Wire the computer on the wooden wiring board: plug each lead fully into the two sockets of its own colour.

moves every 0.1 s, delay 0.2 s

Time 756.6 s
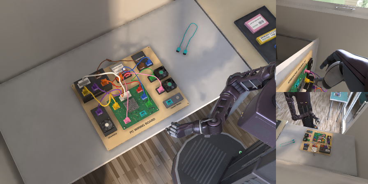C567 R554869365434552554431484430015t512520605i513559605m505536562r491534555l482533550e632857414

hold
hold
hold
hold
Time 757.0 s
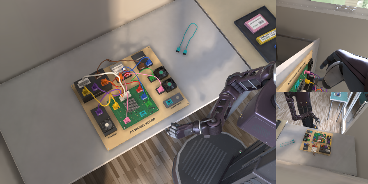C567 R552869365434552554431485430015t512520605i513559605m505536562r491534555l482533550e632857414

hold
R502494512
R505489526499500499500
R507487542492502497500
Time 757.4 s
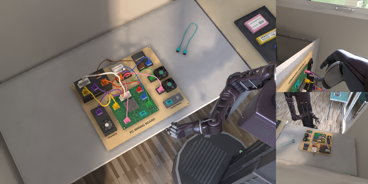C567 R553869365434553553431485429015t512520605i513559605m505536562r491534555l482533550e633857416

R508489551484505494500
R508490555479507491500e520479546
R508492551477508490500e519476544
R507494547476508489500
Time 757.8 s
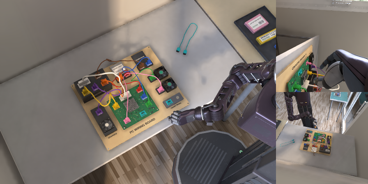C567 R556864383440564547427479435015t512520605i513559605m505536562r491534555l482533550e640850433

R506496544476509489500
R505498542476509489500
R505498542476510488500
R506499543477510488500
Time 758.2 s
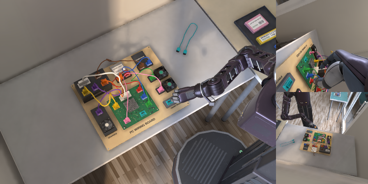C567 R560863403456586527416472454015t512520605i513559605m505536562r491534555l482533550e649840448

R507499545477511488500
R508500548477512488500
R508500552477512489500
R509500555479512489500
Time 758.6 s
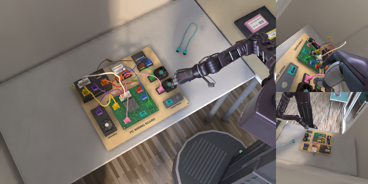C567 R563863421474597501406475477015t512520605i513559605m505536562r491534555l482533550e657828458

R509499557480513490500
R510499558481513491500
R510500557483513493500
R510500557486513494500
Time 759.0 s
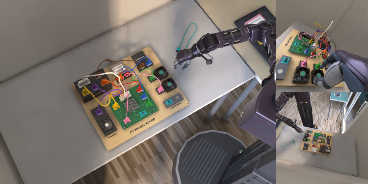C567 R567863444487596475401486500015t512520605i513559605m505536562r491534555l482533550e662817463

R511501556488512495500
R511502555489512496500
R511506554490513498500
R510516551492513500500
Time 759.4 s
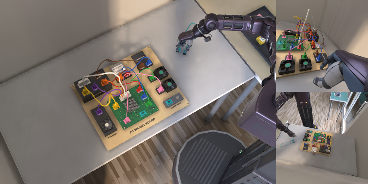C567 R572863468488590458402496520015t512520605i513559605m505536562r491534555l482533550e662815464

R509527545494511501500
R507538529496509501500
R504544514498506501500
R501540504
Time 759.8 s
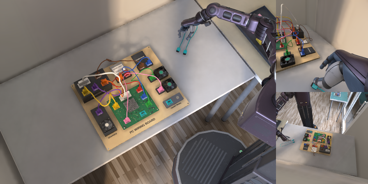C567 R575871488480585450407499536015t512520605i513559605m505536562r491534555l482533550e655821462

R500530500501501500500
R500516499
hold
hold
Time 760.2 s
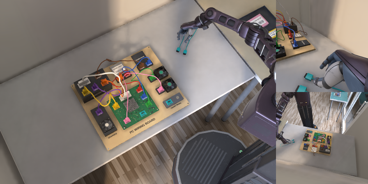C567 R576884491477584450408499540015t512520605i513559605m505536562r491534555l482533550e649826458

hold
hold
hold
R500498498
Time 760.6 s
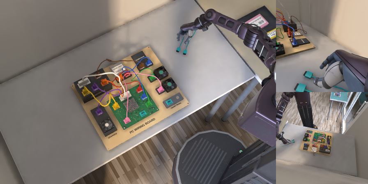C567 R576886491477584451408499540015t512520605i513559605m505536562r491534555l482533550e648827458

hold
hold
hold
R497502493
R494506487
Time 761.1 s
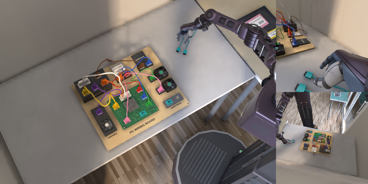C567 R576886490477584451408499540015t512520605i513559605m505536562r491534555l482533550e649827458

R493513483
R492517484500499501500e494507494
R495517489
R498514496
